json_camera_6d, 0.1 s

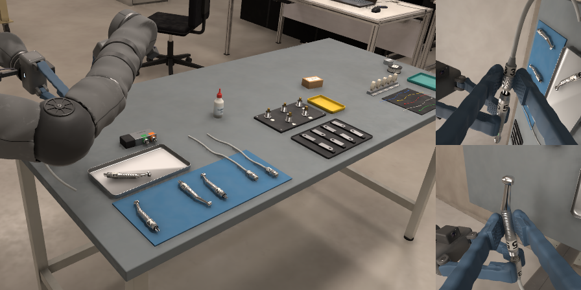R -297 -130 1117, -51 38 78, 57 82 -2, 12. L -351 -100 1079, 74 56 -38, -20 71 68, 15. Camera 678, 7 -86 -50
{"right": {"position": [-0.297, -0.130, 1.117], "rotation": [0.645, -0.431, 0.630, 0.572, 0.820, -0.025], "gripper": 0.012}, "left": {"position": [-0.351, -0.100, 1.079], "rotation": [-0.649, 0.424, -0.632, -0.197, 0.708, 0.678], "gripper": 0.015}}

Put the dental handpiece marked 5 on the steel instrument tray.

{"right": {"position": [-0.297, -0.130, 1.116], "rotation": [0.645, -0.429, 0.632, 0.571, 0.821, -0.025], "gripper": 0.000}, "left": {"position": [-0.346, -0.104, 1.084], "rotation": [-0.642, 0.433, -0.633, -0.191, 0.710, 0.678], "gripper": 0.000}}
